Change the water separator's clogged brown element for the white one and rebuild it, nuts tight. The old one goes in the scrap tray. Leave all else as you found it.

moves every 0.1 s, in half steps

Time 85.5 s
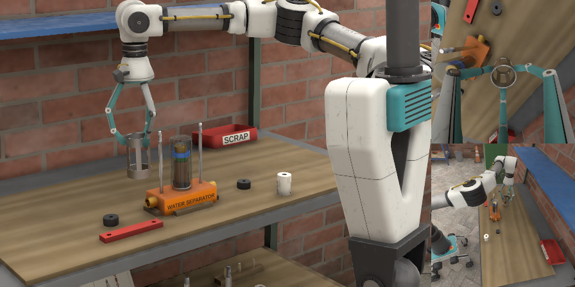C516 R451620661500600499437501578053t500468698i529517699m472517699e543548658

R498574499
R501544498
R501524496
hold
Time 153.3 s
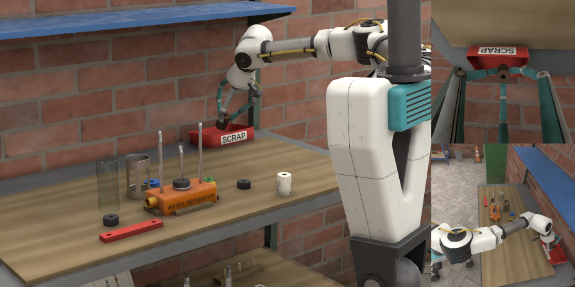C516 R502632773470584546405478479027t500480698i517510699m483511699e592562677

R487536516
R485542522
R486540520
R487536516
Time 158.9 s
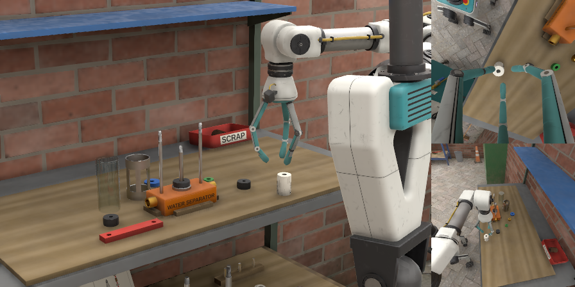C516 R535630665500600501437499578045t500472700i526514699m475514699e627558673

hold
hold
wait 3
R498498499
hold
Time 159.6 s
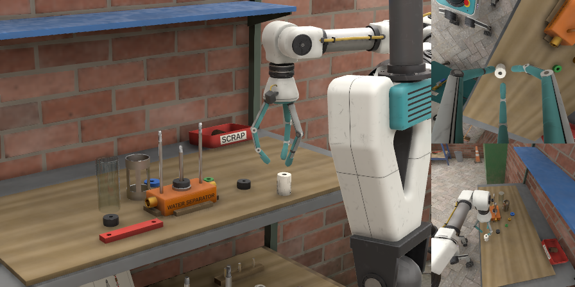C516 R536630664500600500437500578045t500472700i526514699m475514699e627558673

R498500499
hold
hold
hold
R504504500
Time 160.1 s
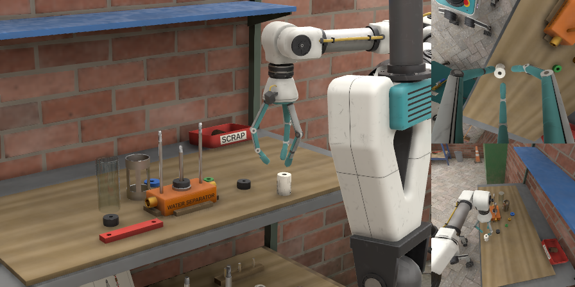C516 R535631665500600500437500578045t500472700i526514699m475514699e627558673

R510512502
R517526507
R520536508
R517548507
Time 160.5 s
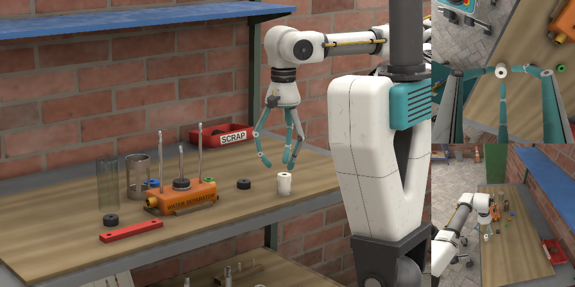C516 R537634666500600500438500578045t500472700i526514699m475514699e629560673

R510550502
R504542500e509500499
R501528496
R501514498
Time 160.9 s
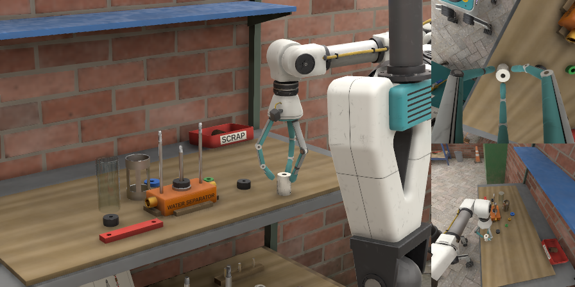C516 R539642666500600500437500578045t500472700i526514699m475514699e630561672

hold
hold
Rt500503500i498500501m502499501
Rt500509500i493497501m507497501
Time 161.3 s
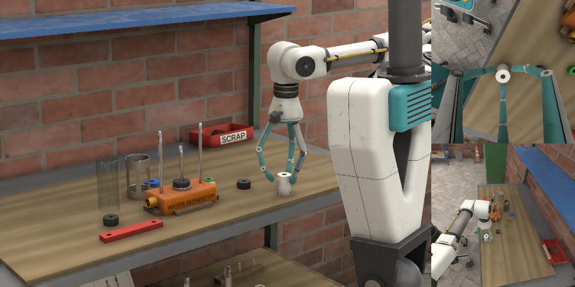C516 R539643667500600500437500578044t500472700i525514699m475514699e630561672

Rt500511500i490494500m510494500
Rt500504499i495497498m505497498
Rt500508497i489493496m511493496
Rt500515495i481489493m518490493
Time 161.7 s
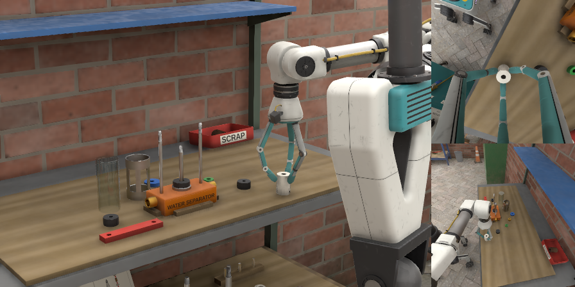C516 R539643667500600500437500578030t500480699i519511699m481511699e630561672

Rt500517495i479488493m521489493
Rm520489493
Rt500515495
Ri480487492
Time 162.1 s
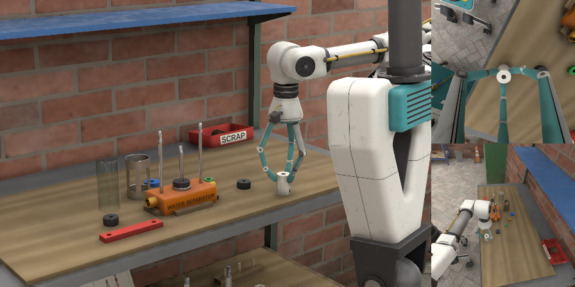C516 R539643667500600500437500578028t500482699i518511699m482511699e630561672

hold
hold
R499486497
R497474497
R486446492
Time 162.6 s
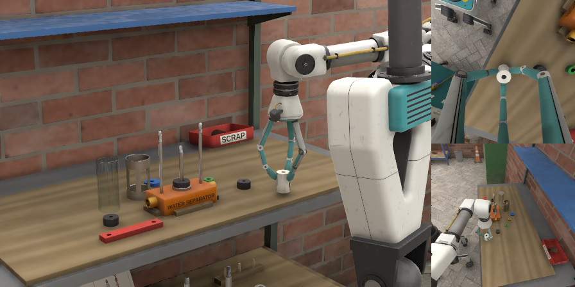C516 R539641667500600500437500578028t500482699i518511699m482511699e630561672

R470420488
R448398479
R431388474e435446511
R418384469e421434509
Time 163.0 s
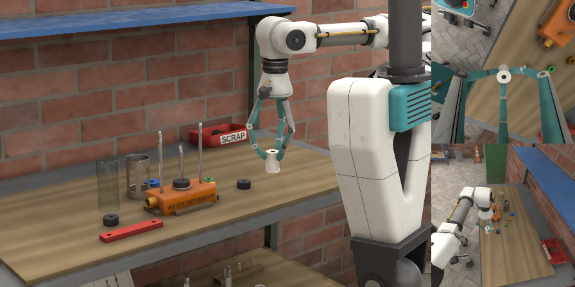C516 R530625664500600500437500578028t500482699i518511699m482511699e623555674

R411386469e410430505
R406390467e405434501
R402394465e401434495
R398400464
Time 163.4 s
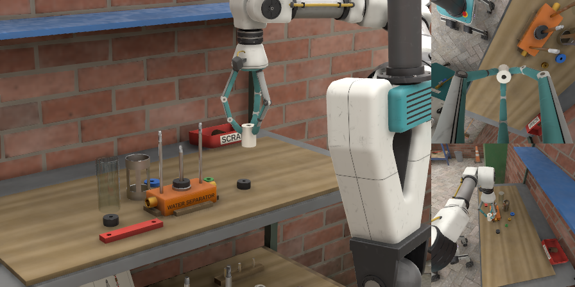C516 R515608659500600500437500578028t500482699i518511699m482511699e607543674

R394402462
R391410461
R384420460
R379438458
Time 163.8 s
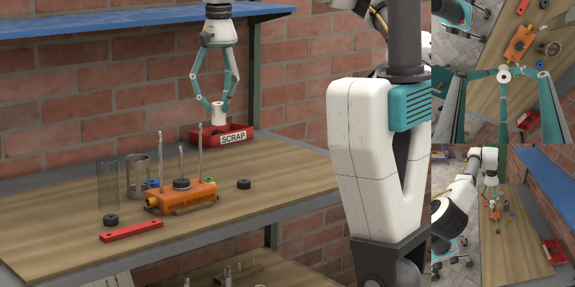C516 R497594654501600500437500578028t500482699i518511699m482511699e589534671

R377462457e383472464
R391504461e400492471
R411544469e422508480
R444570478
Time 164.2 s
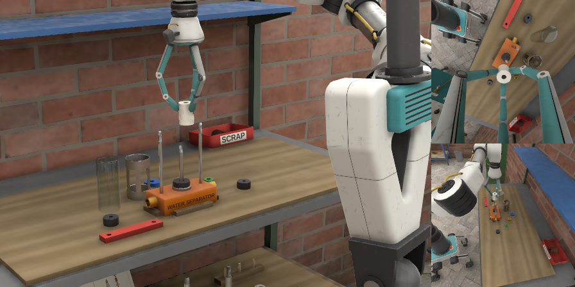C516 R480595648501600500437500578028t500482699i518511699m482511699e570530665

R470574488
R490552494
hold
Ri480486492
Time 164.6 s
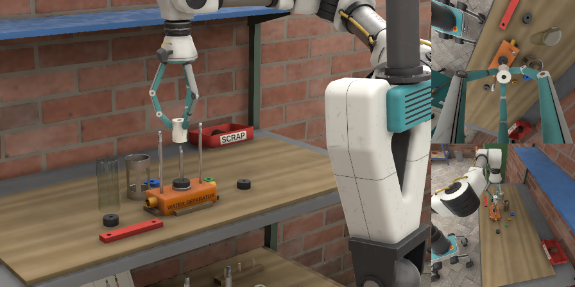C516 R477604647500600500437500578028t500482699i518511699m482511699e567534666

R501500496
hold
hold
hold
R502500494
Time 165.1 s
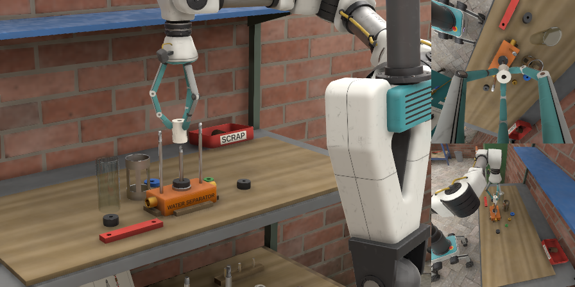C516 R477604647500600500437500578028t500482699i519511699m483511699e567534666

R502504494
R502510494
R501516496
R501520496
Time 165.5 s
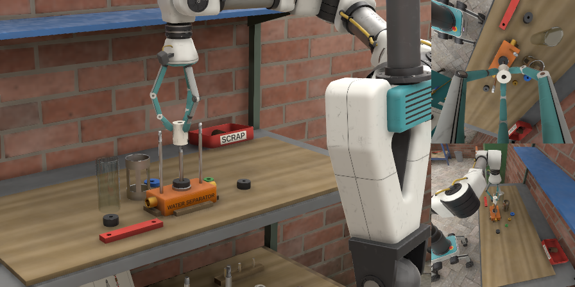C516 R477605647500600500437500578028t500482699i519511699m483511699e567535666

R501526496
R501538496
R501554496
R500566496
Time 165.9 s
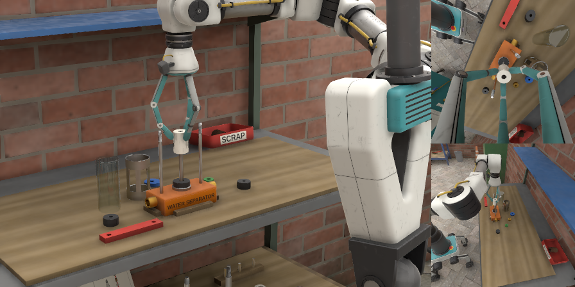C516 R478611647500600500437500578028t500482699i519511699m483511699e567538667

R500572496e498534510
R501570498e499528508
R501566496
R501550498
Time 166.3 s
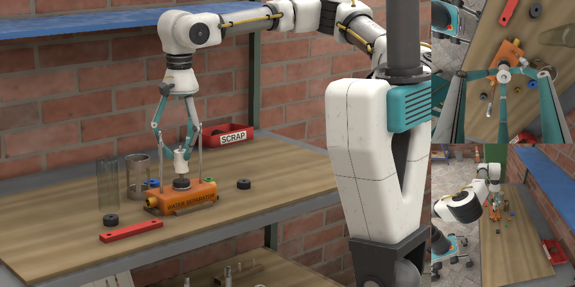C516 R478623647500600500437500578028t500482699i519511699m483511699e567543669

R501534496
hold
hold
hold
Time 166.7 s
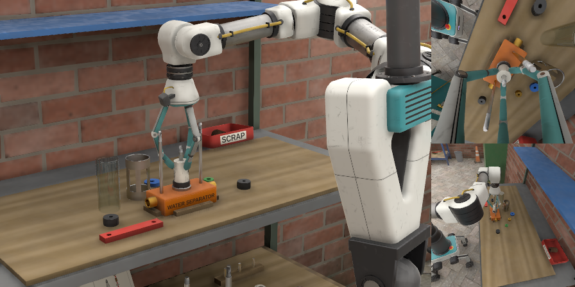C516 R478628647500600500437500578028t500482699i519511699m483511699e566545669

Rt500511496i485489494m514491495
Rt500504499i495496499m505497499
Rt500499500i500501500m499500500
Rt500499500i501501500m499501500
Rt500499500i501501500m499501500
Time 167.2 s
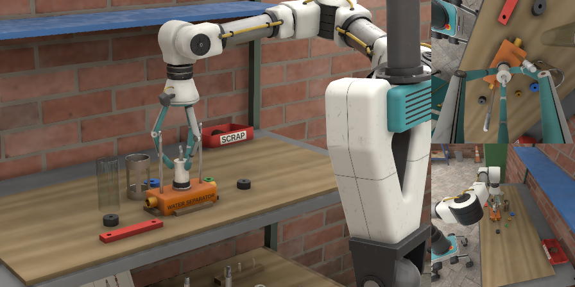C516 R478628647500600500437500578032t500479699i520512699m481512699e566545669

Rt500498500i502501500m499501500
Rt500494500i505502500m495503500
Rt500493500
hold
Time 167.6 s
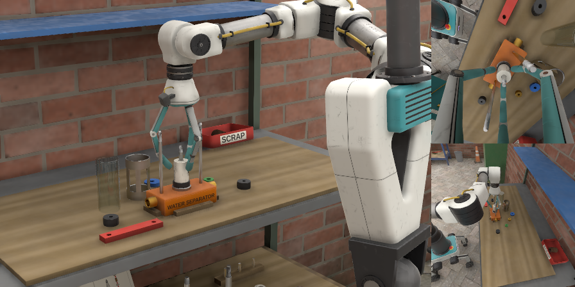C516 R478628647500600500437500578043t500473699i525514699m476514699e566545669

Rt500498501
Rm499500500
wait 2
R499492497
R499482497
R499468497
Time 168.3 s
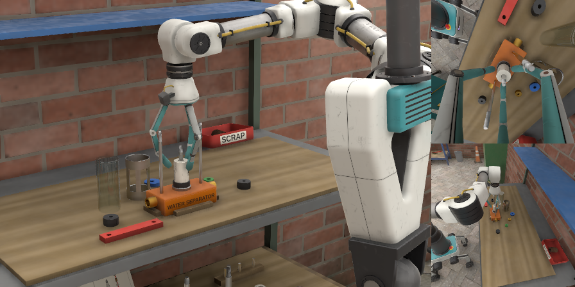C516 R478627647500600500437500578045t500471700i525514699m475514699e566544669

R501452498t500503500i497499500m502499500
R503428503t500503499i497498499m503498499
R506404511t500509498i490494498m510494498
R513386531t500501500i499500500m500500501e524458494
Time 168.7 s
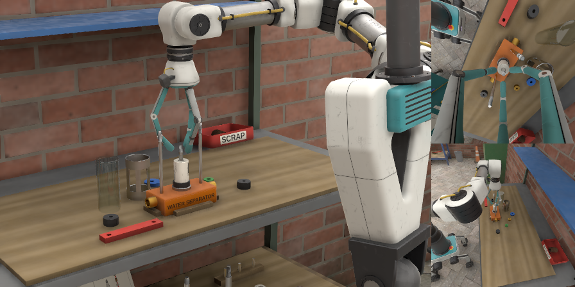C516 R478615648500600500437500578030t500478698i519510698m481511698e567541668

R520382551t500505499i494497499m506497499e534458496
R532400577t500497501i503502501m497502501e542468502
R539426597
R544470612
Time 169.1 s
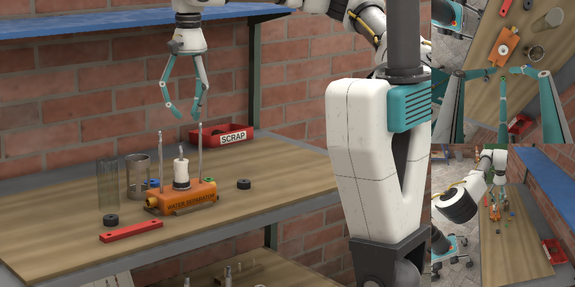C516 R483600661500600500437500578036t500476699i521512699m479512699e574535668

R545510615
R542554605
R535586589e541548523
R528610569e526552521
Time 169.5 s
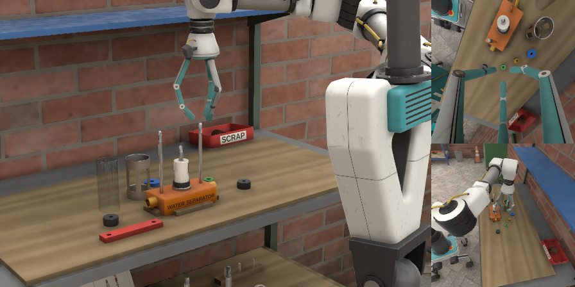C516 R489609678500600500437500578037t500475699i521512699m479513699e581540672

R520622551e520556519
R515632532e515560517
R510632519e509562514
R504618510e504554510
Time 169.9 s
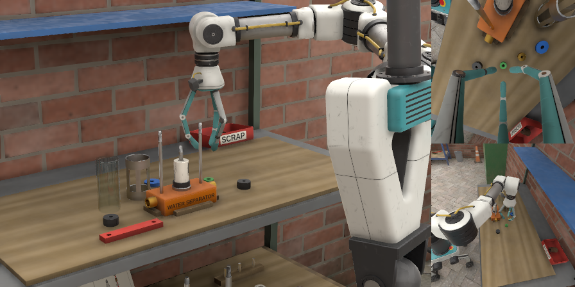C516 R492630684500600500437500578037t500475699i521512699m479513699e583549675

R503594503e501542507
R502558501
R501528496
hold
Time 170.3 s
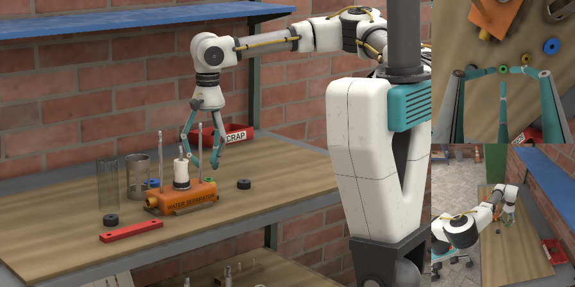C516 R492640685500600500437500578037t500475699i521512699m479513699e583554675

hold
hold
R501504498
R501514498
R501526496
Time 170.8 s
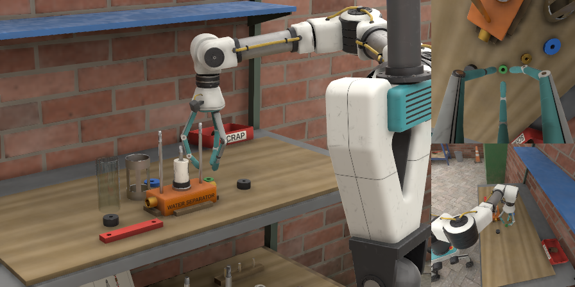C516 R492641685500600500437500578037t500475699i521512699m479513699e583555676

R500536496499500502500
R500540496
R501542498
R501532498
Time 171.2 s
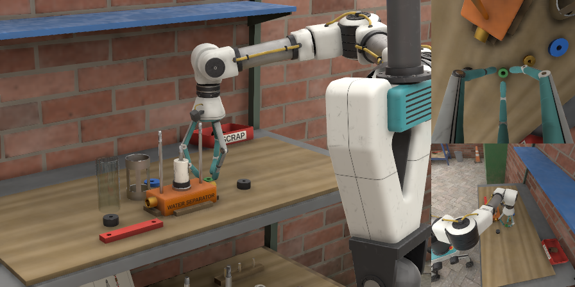C516 R492647684500600500437500578037t500475699i521512699m479513699e583558676

R501520498
R501510496
hold
hold
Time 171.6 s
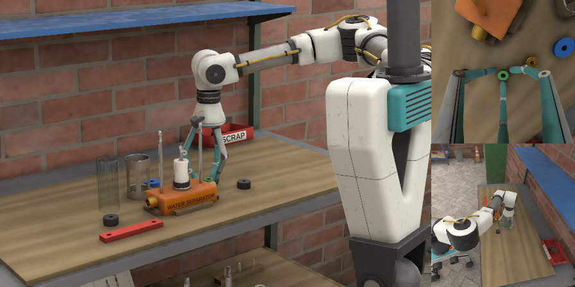C516 R492651684500600500437500578037t500475699i521512699m479513699e583560676

Rt500503500i498499500m502499500
R499496497t500508500i493496500m507496500
Rt500511500i490494500m510494500
Rt500504499i495497499m505497499
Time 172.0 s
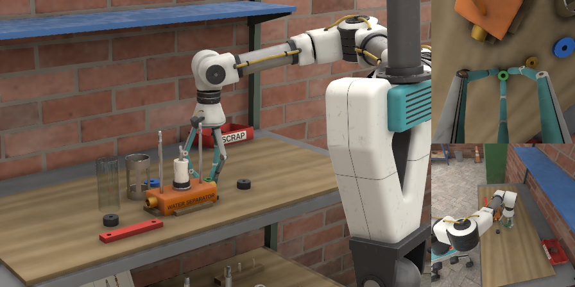C516 R492651684499600500437500578023t500483700i516509700m484509700e583560676

Rt500508497i489494496m511493496
Rt500514494i481489492m519489492
Rt500515495i481489492m520489492
Ri481489492
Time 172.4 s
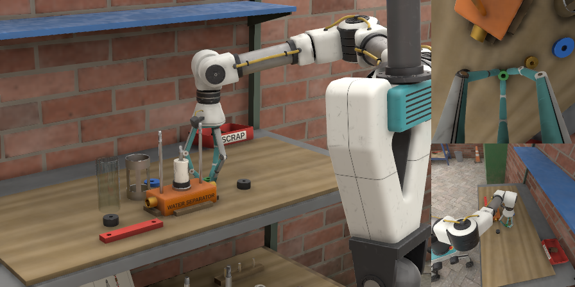C516 R492651684499600500437500578020t500485698i514508699m485508699e583560676

hold
hold
R501488496t500513496m520489492
R501474496
R500444496
